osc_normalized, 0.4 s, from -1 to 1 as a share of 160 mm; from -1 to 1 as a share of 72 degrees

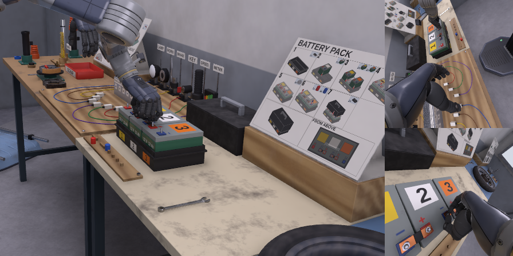R 476 -186 104, 0 1 -100, 49 -87 0, 0, tips 17 35 105, 19 56 108, 7 45 62, -10 43 56, -22 42 51. L 420 271 251, -7 25 -97, -25 93 26, 85, tips 15 3 124, 21 -97 125, 4 -97 125, -12 -98 122, -27 -94 107. Base. Camera -91 -1344 534, 50 80 -32, 86 -51 6

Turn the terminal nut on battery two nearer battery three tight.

[-0.007, 0.005, 0.005, -0.001, 0.001, -0.113, 1.00, 0.000, 0.000, 0.000, 0.000, 0.000, 0.000, 0.000, 0.000, 0.000, 0.000, 0.000, 0.000, 0.000, 0.000, 0.000, 0.000, 0.000, 0.000, 0.000, 0.000, 0.000, -0.78, 0.000, 0.000, 0.000, 0.000, 0.000, 0.000, 0.000, 0.000, 0.000, 0.000, 0.000, 0.000, 0.000, 0.000, 0.000, 0.000, 0.000, 0.000]
